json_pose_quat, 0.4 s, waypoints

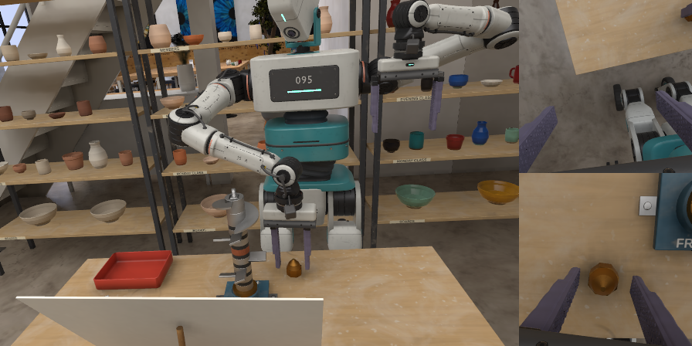R 432 -40 35, 0 0 -100, -6 -100 0, 66. L 300 249 358, 0 0 -100, 0 -100 0, 128. Base. Camera 1204 22 587, -92 -16 -35, -14 99 -8
{"right": {"position": [0.432, -0.040, 0.035], "rotation": [0.000, -1.000, 0.028, -0.001], "gripper": 0.066}, "left": {"position": [0.300, 0.249, 0.358], "rotation": [0.000, 1.000, 0.000, 0.000], "gripper": 0.128}, "base": [0.000, 0.000, 0.000]}

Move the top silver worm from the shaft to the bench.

{"right": {"position": [0.459, -0.075, 0.181], "rotation": [0.002, -0.981, 0.196, -0.001]}}
